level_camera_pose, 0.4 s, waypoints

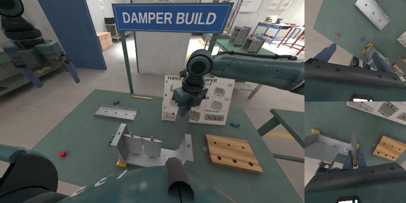R 133 319 286, 1 100 1, 93 -1 36, 13. L -338 190 319, 0 100 0, 97 0 25, 110. Base. Head 11 42. Camera 574, 0 67 74, 100 0 0
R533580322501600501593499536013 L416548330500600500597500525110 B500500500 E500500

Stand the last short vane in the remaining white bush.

R521587303500600501579499561000
